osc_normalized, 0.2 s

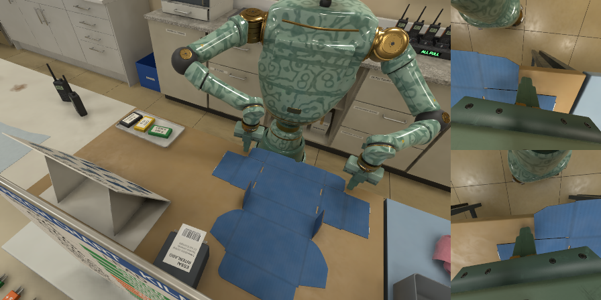R 334 -156 20, -1 -1 -100, 0 100 -1, 0. L 391 264 18, 0 -1 -100, 28 96 -1, 0. Base. Camera 1026 -59 717, -67 -18 -72, -30 95 4

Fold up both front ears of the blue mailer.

[0.000, -0.004, -0.048, 0.000, 0.000, 0.000, 1.00, -0.003, -0.005, -0.047, 0.000, 0.000, 0.000, 1.00, 0.000, 0.000, 0.000]
